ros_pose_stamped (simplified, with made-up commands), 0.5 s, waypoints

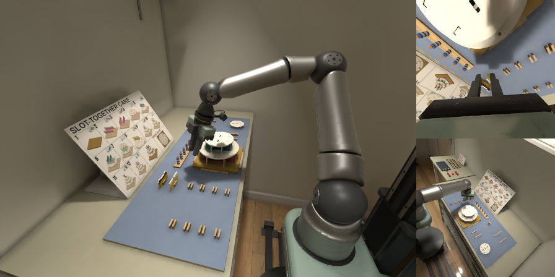R 481 -155 117, 29 14 -95, -76 63 -14, 20. Base. Camera 275 419 518, 22 -84 -50, -97 -23 -3
pose: {position: {x: 0.4814, y: -0.1546, z: 0.1168}, orientation: {x: -0.428, y: 0.889, z: 0.000, w: 0.165}}
gripper: {position: 0.0199}
base: {forward: 0.0000, left: 0.0000, turn_left: 0.000}

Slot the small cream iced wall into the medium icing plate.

pose: {position: {x: 0.5276, y: -0.0854, z: 0.0933}, orientation: {x: -0.655, y: 0.755, z: 0.001, w: 0.030}}
